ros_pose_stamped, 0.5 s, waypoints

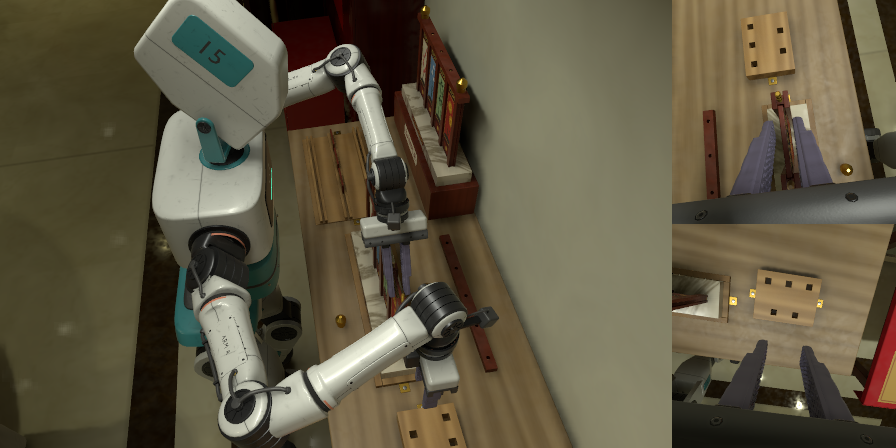R 402 -450 1096, 0 0 -100, 6 -100 0, 40. L 397 -194 1027, 3 -44 -90, -100 -7 0, 22. Base. Camera 261 -856 2029, 1 65 -76, 99 -9 -6
right_pose: {position: {x: 0.4019, y: -0.4496, z: 1.0958}, orientation: {x: -1.000, y: -0.031, z: 0.000, w: 0.002}}
right_gripper: {position: 0.0397}
left_pose: {position: {x: 0.3969, y: -0.1936, z: 1.0274}, orientation: {x: 0.711, y: -0.666, z: 0.165, w: 0.153}}
left_gripper: {position: 0.0218}
base: {forward: 0.0000, left: 0.0000, turn_left: 0.000}

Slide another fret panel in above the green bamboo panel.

right_pose: {position: {x: 0.4020, y: -0.4494, z: 1.0956}, orientation: {x: -1.000, y: -0.031, z: 0.001, w: 0.003}}
left_pose: {position: {x: 0.3963, y: -0.1917, z: 1.0522}, orientation: {x: 0.711, y: -0.666, z: 0.165, w: 0.153}}
base: {forward: -0.0001, left: 0.0000, turn_left: 0.000}
